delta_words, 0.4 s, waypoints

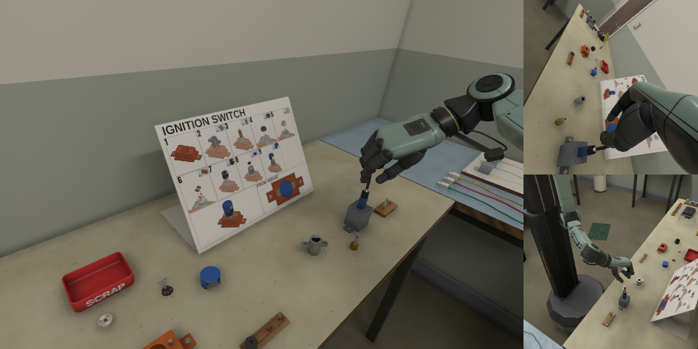R 281 331 557, -22 93 29, -96 -15 -25, 12, tips 20 34 149, 21 77 150, 8 52 90, -13 49 80. Base. Camera 508, 4 52 85, 100 -7 0

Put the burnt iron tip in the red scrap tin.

R right 9 up 13 away 24 tipaway 6 ccw 3 tipleft 2 close 5t500504500i500497500m501500500r500500499 B500500500
